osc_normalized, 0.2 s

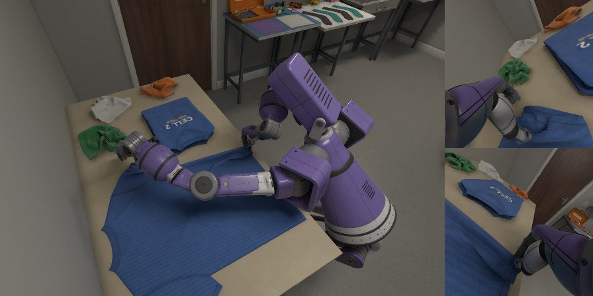R 390 71 862, 6 -2 -100, 94 -35 6, 0, tips 14 44 121, 19 59 125, 5 58 124, -12 54 122. L 702 466 858, 2 0 -100, -100 3 -2, 68, tips 15 -5 124, 21 -88 126, 4 -88 125, -13 -89 122. Base. Camera -39 762 1697, 44 -53 -73, -76 -65 2

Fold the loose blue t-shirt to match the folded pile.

[0.000, 0.000, 0.000, 0.000, 0.000, 0.000, 1.00, 0.000, 0.000, 0.000, 0.000, 0.000, 0.000, 0.000, 0.000, 0.000, 0.000, 0.000, 0.000, 0.002, -0.021, -0.096, -0.007, 0.008, -0.051, -0.41, 0.000, 0.000, 0.000, 0.000, 0.000, 0.000, 0.000, 0.000, 0.000, 0.000, 0.000, 0.000, 0.000, 0.000, 0.000]
